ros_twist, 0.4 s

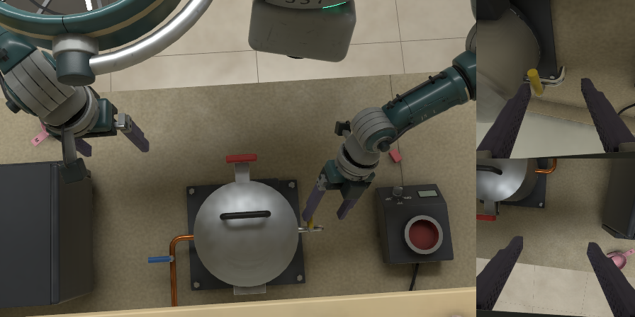R 281 -296 330, 13 11 -99, -1 -99 -11, 80. L 393 53 119, 52 -25 -82, 0 96 -29, 62. Camera 437 -118 1083, -17 1 -99, 6 100 0

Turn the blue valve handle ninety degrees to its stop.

right_twist: {linear: {x: 0.117, y: 0.013, z: -0.172}, angular: {x: 0.19, y: -0.24, z: -1.11}}
right_gripper: {position: 0.037}
left_twist: {linear: {x: -0.044, y: 0.042, z: 0.153}, angular: {x: 0.00, y: 0.00, z: 0.00}}
left_gripper: {position: 0.062}
